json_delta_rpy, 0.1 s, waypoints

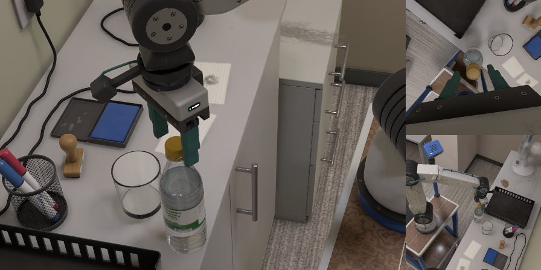R 553 207 225, 0 0 -100, 85 -53 0, 62. Camera 242 795 890, 29 -65 -70, -93 -36 -6

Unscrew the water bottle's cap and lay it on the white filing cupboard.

{"arm": {"position": {"x": -0.2, "y": -0.1, "z": 0.3}, "rotation": {"roll": -0.1, "pitch": -0.1, "yaw": 0.5}, "grip": 0.20}}
